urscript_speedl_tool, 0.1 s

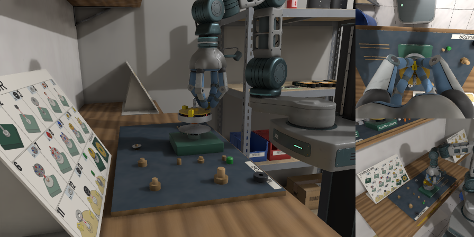R 88 141 791, 0 100 0, -53 0 -85, 16, tips 0 -18 157, 17 0 158, 0 17 158, -18 0 157. Base. Camera 1154, -1 24 97, 100 2 0

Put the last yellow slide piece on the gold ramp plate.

speedl(in_tool([0.005, 0.001, 0.020, 0.00, 0.00, 0.00]), a=5)
rq_move(254)
set_thumb([0.000, 0.000, 0.000])
set_index([0.000, 0.000, 0.000])
set_middle([0.000, 0.000, 0.000])
set_ring([0.000, 0.000, 0.000])
set_base([0.000, 0.000, 0.00])
